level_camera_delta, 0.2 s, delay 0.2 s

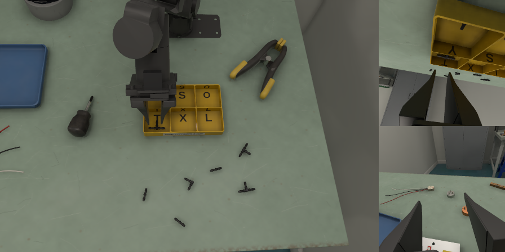R -604 496 264, 40 19 -90, -91 -6 -42, 75. L -25 568 250, 4 72 -70, 100 0 7, 22. Camera 612, 7 92 38, 100 -7 0

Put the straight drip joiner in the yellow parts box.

R500500500 L493488426506517500500
